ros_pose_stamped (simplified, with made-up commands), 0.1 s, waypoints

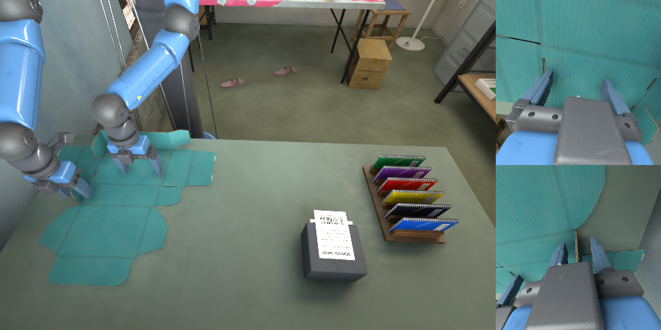R 572 -67 871, -8 0 -100, 5 -100 0, 46. L 467 73 855, 1 0 -100, 4 -100 0, 94. Base. Camera 880 422 1455, -60 -4 -80, -8 100 1
right_pose: {position: {x: 0.5719, y: -0.0670, z: 0.8713}, orientation: {x: -0.999, y: -0.026, z: 0.042, w: 0.001}}
right_gripper: {position: 0.0455}
left_pose: {position: {x: 0.4670, y: 0.0726, z: 0.8548}, orientation: {x: -1.000, y: -0.021, z: -0.006, w: 0.000}}
left_gripper: {position: 0.0936}
base: {forward: 0.0000, left: 0.0000, turn_left: 0.000}

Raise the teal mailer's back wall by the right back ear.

right_pose: {position: {x: 0.5740, y: -0.0661, z: 0.8694}, orientation: {x: -0.999, y: -0.026, z: 0.041, w: 0.000}}
right_gripper: {position: 0.0076}
left_pose: {position: {x: 0.4638, y: 0.0732, z: 0.8408}, orientation: {x: -1.000, y: -0.016, z: -0.010, w: -0.005}}
left_gripper: {position: 0.0940}
